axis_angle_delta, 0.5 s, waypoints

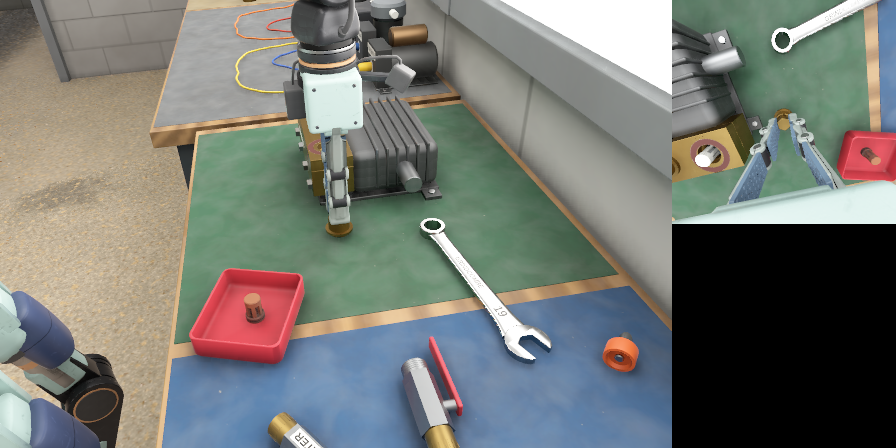R 480 -176 897, 0 0 -100, -38 -92 0, 19. Base. Camera 200 -681 1275, 39 71 -58, 86 -51 -6

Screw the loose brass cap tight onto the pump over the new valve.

position: 0.7 1.3 7.0; rotation: -0.04 0.01 1.00 2.4; gripper: 0.0
base: 0.0 0.0 0.0
